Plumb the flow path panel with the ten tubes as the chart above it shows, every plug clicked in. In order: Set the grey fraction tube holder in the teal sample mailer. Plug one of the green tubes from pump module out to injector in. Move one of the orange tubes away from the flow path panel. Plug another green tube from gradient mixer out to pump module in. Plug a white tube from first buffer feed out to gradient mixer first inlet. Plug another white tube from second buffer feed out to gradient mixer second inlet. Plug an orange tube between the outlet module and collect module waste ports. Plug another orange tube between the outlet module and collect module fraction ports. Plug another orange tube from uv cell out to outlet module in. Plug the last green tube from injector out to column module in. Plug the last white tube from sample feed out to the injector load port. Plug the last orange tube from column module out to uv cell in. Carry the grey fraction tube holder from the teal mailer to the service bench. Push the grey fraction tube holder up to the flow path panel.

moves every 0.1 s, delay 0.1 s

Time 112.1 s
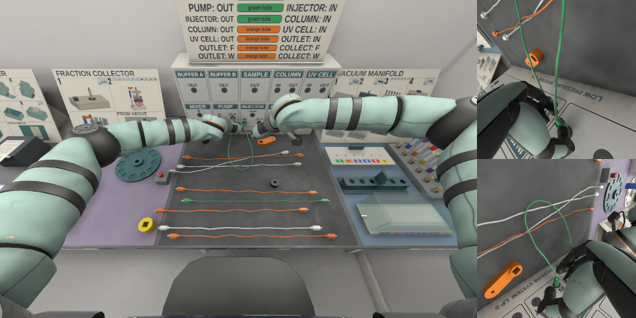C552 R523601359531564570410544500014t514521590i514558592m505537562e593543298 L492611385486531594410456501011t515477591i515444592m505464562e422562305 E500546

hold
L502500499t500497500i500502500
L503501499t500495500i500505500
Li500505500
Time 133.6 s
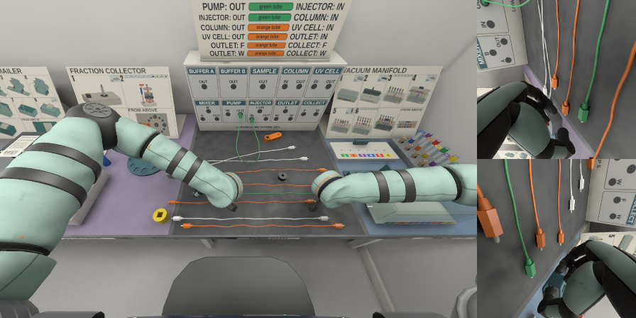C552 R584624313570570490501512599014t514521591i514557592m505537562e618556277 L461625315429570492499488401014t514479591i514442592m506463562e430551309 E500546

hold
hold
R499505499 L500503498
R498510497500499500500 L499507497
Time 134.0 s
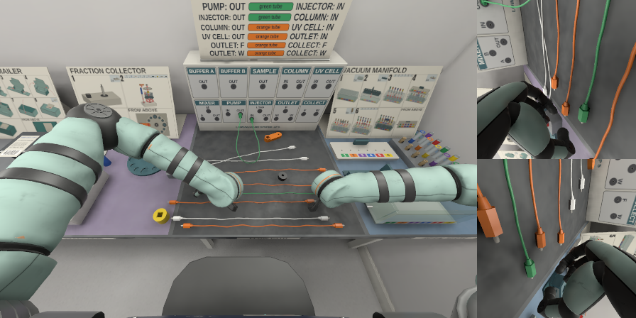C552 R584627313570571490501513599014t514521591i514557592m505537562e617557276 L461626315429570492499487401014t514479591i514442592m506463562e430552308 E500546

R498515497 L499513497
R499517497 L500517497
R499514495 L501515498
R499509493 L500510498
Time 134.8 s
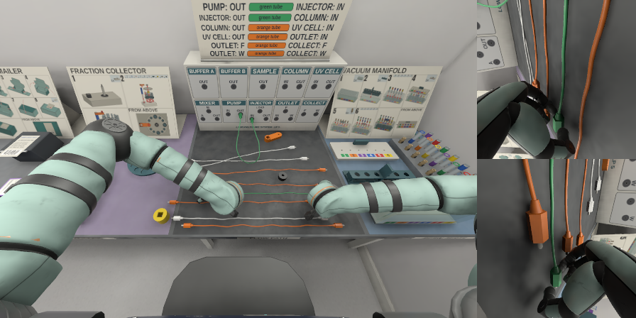C552 R584635311570571491501512599014t514521591i514558592m505537562e617563276 L462635314429570492499488401014t514479591i514442592m506463562e432560308 E500546

Ri500500499
hold
Rt500503500i500497500 Lt501497500i501503500
Rt500505500i500496501 Lt501495500i501505500
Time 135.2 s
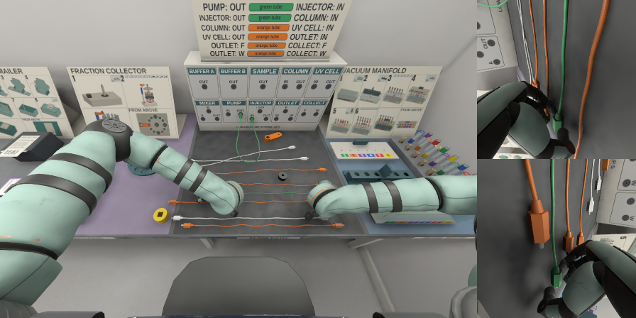C552 R584635311570571491501512599012t514522591i514557591m505537562e616563276 L462635314429570492499488401012t514478591i514443592m506463562e431560308 E500546

L499500498499500500500
Ri500496501 Li500505500
Ri500495500 Li500505501
Rt500501500 Lt500499500
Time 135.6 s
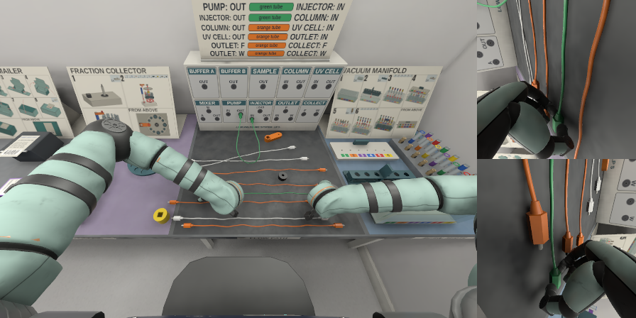C552 R584635311570571491501512599007t514526591i515554592m505537562e616563276 L462635314429570492499487401006t515474591i515448592m506463562e431560307 E500546

Rt500502500i500495500 Lt500498500i501505500
Ri500495500 Lt500502499i500501499
Ri500499500 Lt500499498i501503498
Rt500501498i500498499 Lt500495497i501505497m500500497
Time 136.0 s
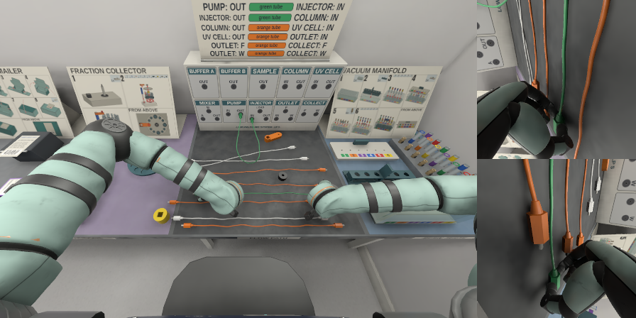C552 R584635311570571491501512599005t514527591i515551592m505537562e617563276 L462635314429570491499487401006t515475590i515450591m506463562e431560307 E500546

Rt501504497i501496497m500500497 Lt500493497i501507497
Rt501506496i501493496 Lt501494498
Ri501494497 Lt501493498i501507498m500500497
Rt501506497i501494498m500500497 Lt501493497
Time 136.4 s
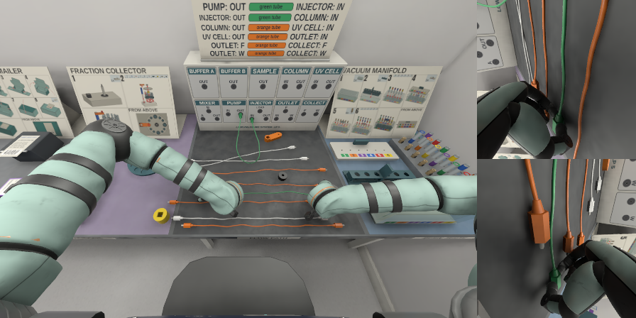C552 R584635311570571491501512599004t515527590i515550590m505537559e616563276 L462635314429570491499487401004t515474590i515451591m506463559e431560307 E500546

Lt501492497m500500497
Rm500500497 Lm500500497
Rt501507497i501494498m500500497
hold
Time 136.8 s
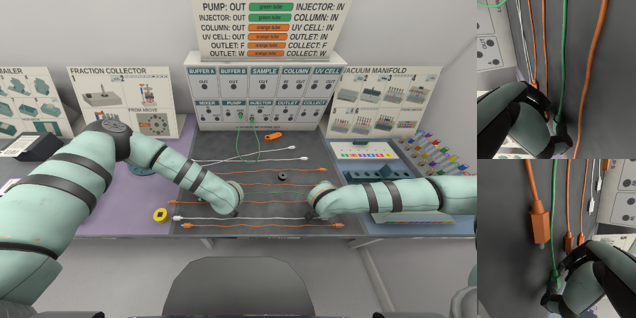C552 R584635311570571491501512599003t515527590i515550590m506537555e616563276 L462635314429570491499487401003t515473590i515451591m506463555e431560308 E500546

L499499499i502507497m500499498
R499494499i501493498m500501498 L500493499e498499500
R498487499 L501487499
R498483499t500506497i501494498 L501484499t500493497i500506497
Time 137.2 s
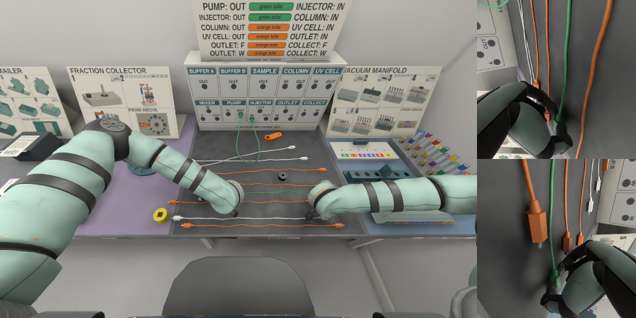C552 R584632311570571491500513599004t515527590i515549591m506538553e617562276 L462631314429570491499487401004t515473590i517451592m506462553e431558307 E500546

R498484498t500504499i501497499m500500499 L500485499t500496498i499504498
R498490499t500503499 L500490499i499503499
Ri500498499m500500501 Lm500500501
hold
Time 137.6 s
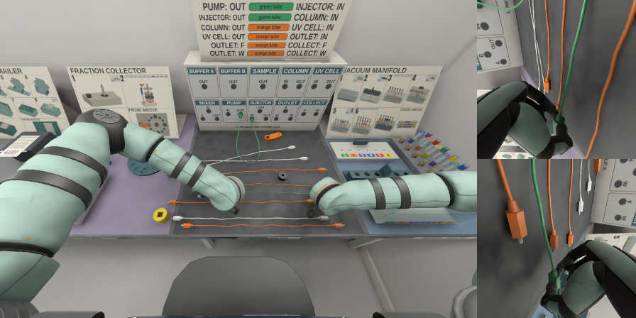C552 R583629311570571491500513599004t515527591i516549591m506538553e617560276 L463628314429570491499487401004t515473591i515451592m506462553e431554308 E500546

hold
hold
R499498498
hold
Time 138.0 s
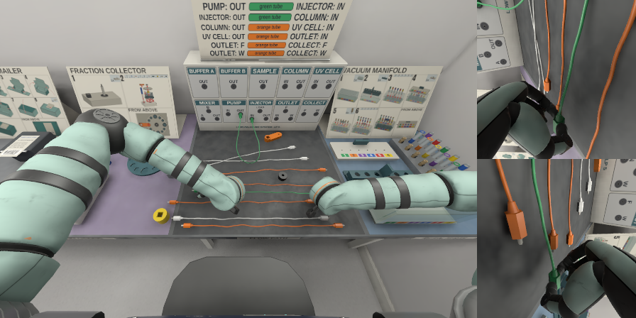C552 R583629311570571490500513599004t515527591i515549591m506538554e617560276 L463628314429570491499487401004t515473590i515451592m506462554e431554308 E500546

hold
R496494500499498499500 L500494500500502500500
R492487502499495499500t501506497i501495498 L500488501499504500500t501494497i501505497
R485477505498491499500t501508497i501494498 L501479503499508501500t501493497i501506497
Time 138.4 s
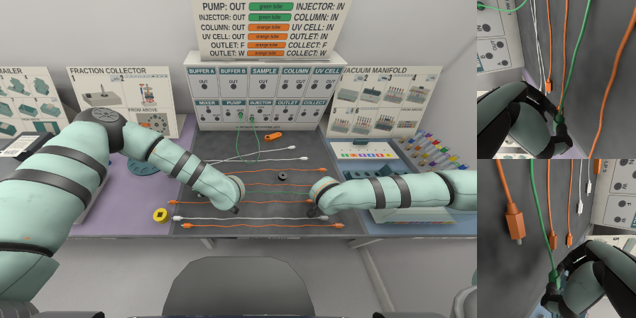C552 R581625311571570493495514599004t515527590i515549591m506538554e617559276 L463625315428569494495486401004t515473590i515451592m506462554e430553308 E500546

R479469506495488498500i501493497m500500499 L502470505498512502500t501492497i501507497m500500499e489486499
R476466507492486498500 L503466506498514503500e487487498
R475465508491486498500 L502465506498514503500t501491496i502508496
R476465507490486499500 L502466506497514502500t501490495i502509495
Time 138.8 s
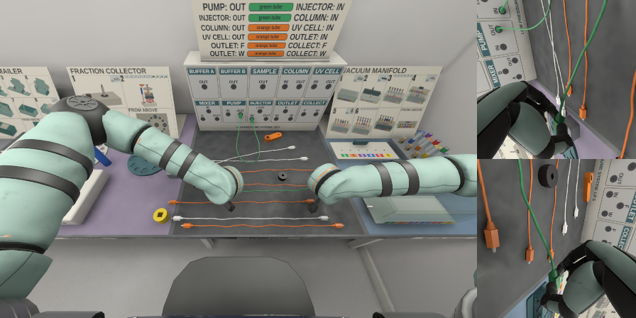C552 R571611316574568500475526593004t515527591i515549591m506538553e614551281 L464611318426567507474482405004t515473591i516451592m506462553e426546308 E500546

R477466507488486500500 L503468506497513502500t501488494i502511494
R478467508488487500500 L503469507498513503500t501487493i502512493e486495496
R478469508488487501500t501509495i502492496 L502471507498513503500t501488494i502511494
R478471508488487501500t500508496i501493497 L501473507498513502500t501487493i503512493
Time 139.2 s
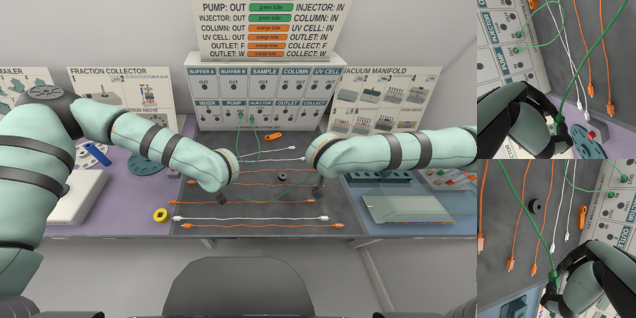C552 R563599319573569503459541582004t515527591i515549591m506538553e611542284 L466599322426565518459478412004t516473591i515452592m506462553e418542306 E500546

R478473509488487501500t500509495i501492496 L502475507498513502500t501485492i503513492
R476475510489486502500t501511494i502491495 L503477508498514503500t501484491i503514491
R474477511490485503500t501512494i502489494 L503478510498514503500
R472480513492485504500t501514493i502488493 L503480511497515503500
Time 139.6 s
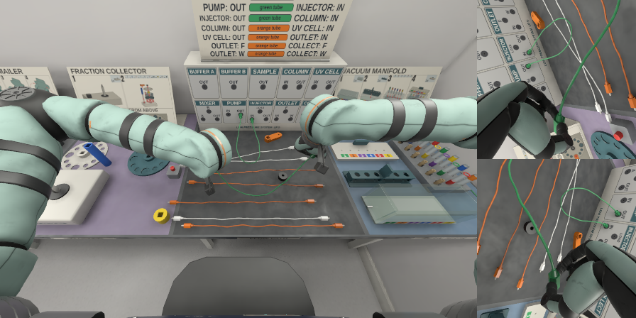C552 R551587325569572507439552560003t515528591i515549591m506538553e606538289 L468588327430563533440472425004t516473591i516452592m506462553e412542304 E500546

R471482514494484504500t502515492i502487492 L503482512497516503500e486517495
R470484515498483504500t502516491i503486491 L503485514498517503500e487519495
R468487516501483504500 L503487515498517503500e488516495
R468490516504484504500 L503490515497517503500
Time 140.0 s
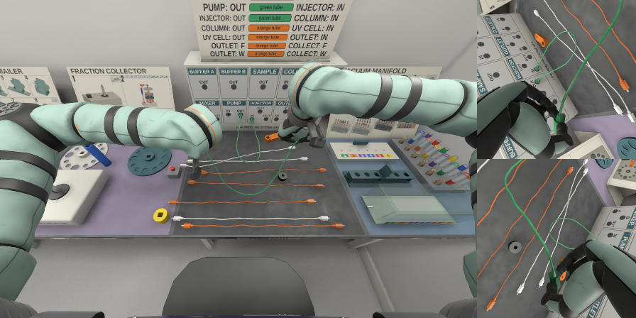C552 R537581333561576522424550541003t515528591i515549591m506538553e599539294 L470582334437562547425466444003t516473591i516452592m506462553e407549301 E500546

R470493515506484503500 L503493515498517503500
R471496515508484503500 L504495515498517503500
R471498515510484502500 L503497515498516503500
R471499515510484501500 L503498515498515503500
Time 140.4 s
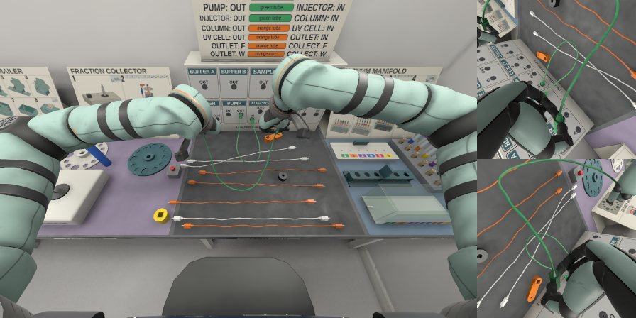C552 R523580341551574544414543527003t515528591i515549591m506538553e592545299 L471581342448561559415461465003t516473591i516452592m506462553e404554300 E500546

R472499515510485501500 L503498515498515503500
R472499515510485501500 L504498515498515502500
R471500516509484500500 L504498515498515502500
R472500515508485499500 L503499514498515503500
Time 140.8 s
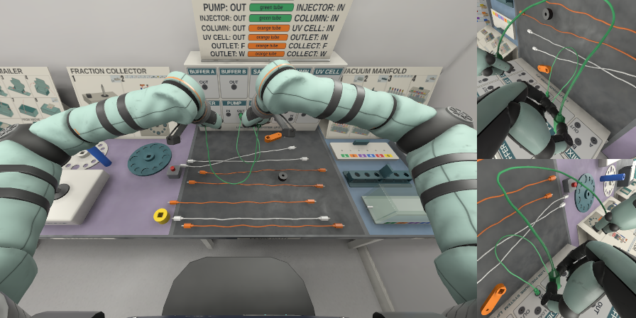C552 R512580348539568562409540513003t515528591i515549591m506538553e584552302 L473580349458562566411457484003t516473591i516452592m506462553e403556299 E500546

R475499514506486499500 L503499513498514503500
R482499510503490499500 L502498510498510502500
R489499505501494500500 L501498505499506501500
R495499501501497500500t502514492i503487492 L501498501500503500500t501486492i502513492
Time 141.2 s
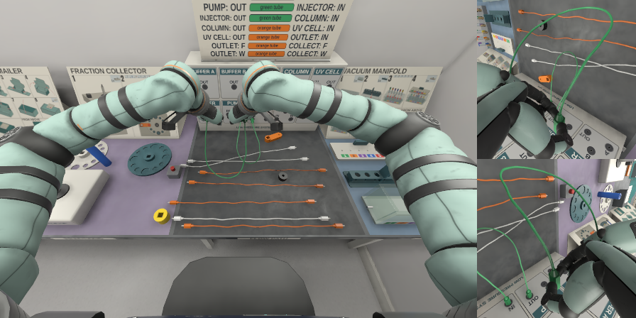C552 R503580354530564571409541501003t515528591i515549591m506538553e579554304 L474581354467563570411454499003t516473591i516452592m506462553e404557299 E500546

Rt501509495i502491495m500500499 Lt500490495i501509495m500500499
R501498499t501507496i501493497 Lt500492496i501507496
hold
hold
